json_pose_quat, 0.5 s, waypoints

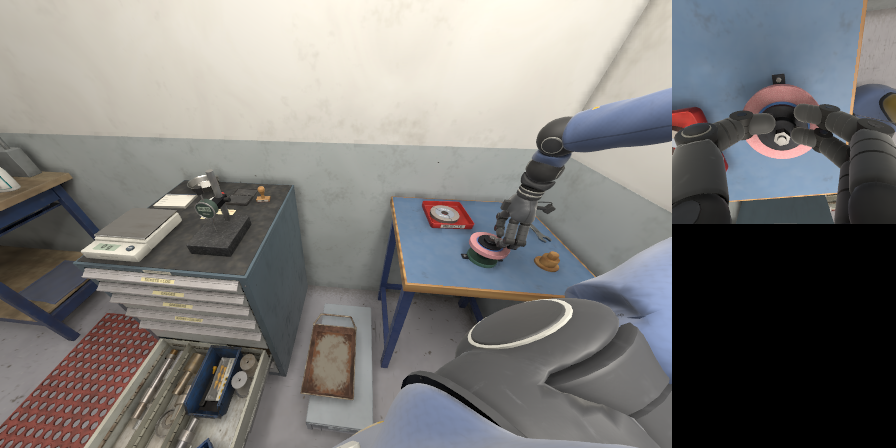R 314 -837 99, 0 0 -100, -67 74 0, 19, tips 0 -22 158, 15 20 160, -15 20 160. Base. Head -32 38. Camera 124 -55 629, 67 -41 -62, -52 -85 -1
{"arm": {"position": [0.314, -0.837, 0.099], "rotation": [0.001, 0.362, -0.932, -0.002], "gripper": 0.019, "thumb": [0.000, -0.022, 0.158], "index": [0.015, 0.020, 0.160], "middle": [-0.015, 0.020, 0.160]}, "base": [0.000, 0.000, 0.000], "head": [-0.550, 0.671]}

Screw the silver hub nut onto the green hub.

{"arm": {"position": [0.333, -0.822, 0.100], "rotation": [0.002, 0.361, -0.932, -0.001], "gripper": 0.020, "thumb": [0.000, -0.021, 0.158], "index": [0.015, 0.019, 0.160], "middle": [-0.015, 0.020, 0.161]}, "head": [-0.548, 0.671]}
